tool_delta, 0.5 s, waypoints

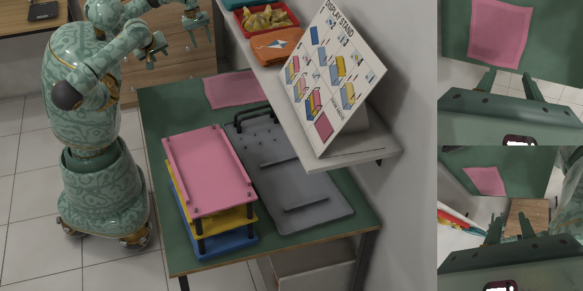R -269 866 1441, 16 77 62, -92 35 -20, 36. L -140 1033 1805, 21 96 -20, -96 17 -21, 55. Base. Camera 1237, -5 67 74, 100 7 0

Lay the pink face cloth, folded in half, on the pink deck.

R500500500 L500500500 B503597500
